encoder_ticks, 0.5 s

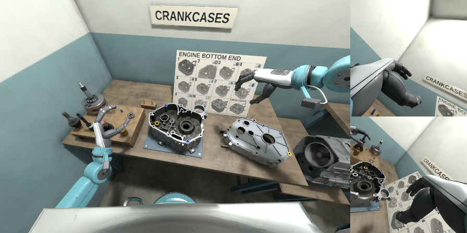R joints 64 82 -54 122 90 -42 -2, 473 -277 303, 22 19 -96, 74 61 29, 59, tips 15 10 124, 21 83 126, 4 84 125. L joints -15 26 -13 115 43 32 38, 437 213 238, 75 -65 12, -49 -67 -56, 59, tips 15 -9 124, 24 -82 126, 6 -84 125. Torso joints 315. Base. Camera 140 -2 603, 61 -1 -79, -2 -100 0
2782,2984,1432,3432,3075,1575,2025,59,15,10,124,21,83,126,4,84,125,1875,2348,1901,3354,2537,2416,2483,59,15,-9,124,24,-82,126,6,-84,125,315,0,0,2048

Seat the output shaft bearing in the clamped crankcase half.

2781,2985,1431,3433,3072,1577,2028,31,16,32,121,21,67,124,4,72,123,1968,2460,1878,3284,2460,2369,2467,47,14,-13,124,24,-79,126,6,-79,125,315,0,0,2048
